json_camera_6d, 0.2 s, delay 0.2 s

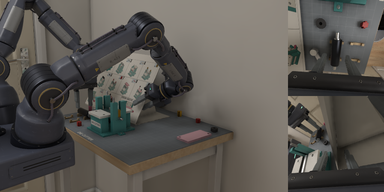R -15 36 1339, -73 41 54, 68 36 64, 44. L -259 36 1407, 0 97 23, -79 14 -60, 50. Base. Camera 422, 1 -97 -23
{"right": {"position": [-0.015, 0.036, 1.339], "rotation": [-0.068, -0.834, 0.548, 0.678, 0.364, 0.639], "gripper": 0.044}, "left": {"position": [-0.259, 0.036, 1.407], "rotation": [0.619, 0.180, -0.764, -0.785, 0.138, -0.604], "gripper": 0.050}, "base": [0.000, 0.000, 0.000]}

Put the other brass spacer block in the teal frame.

{"right": {"position": [0.012, 0.044, 1.309], "rotation": [-0.071, -0.833, 0.549, 0.689, 0.358, 0.631], "gripper": 0.044}, "left": {"position": [-0.259, 0.036, 1.407], "rotation": [0.619, 0.180, -0.764, -0.785, 0.137, -0.604], "gripper": 0.050}, "base": [0.000, 0.000, 0.000]}
